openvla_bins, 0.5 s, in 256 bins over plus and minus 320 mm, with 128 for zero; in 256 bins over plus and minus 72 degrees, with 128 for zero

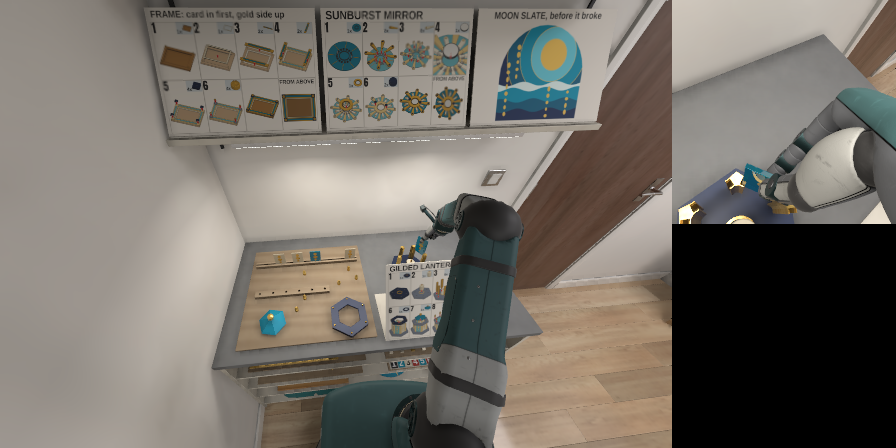R 378 68 963, -41 59 70, 80 -13 58, 0, tips 15 39 125, 16 54 126, 7 44 66. Base. Camera 1706, 0 -74 -68

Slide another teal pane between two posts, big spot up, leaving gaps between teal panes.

128 132 132 128 128 128 0 128 128 128 128 128 128 128 128 128 128 128 128
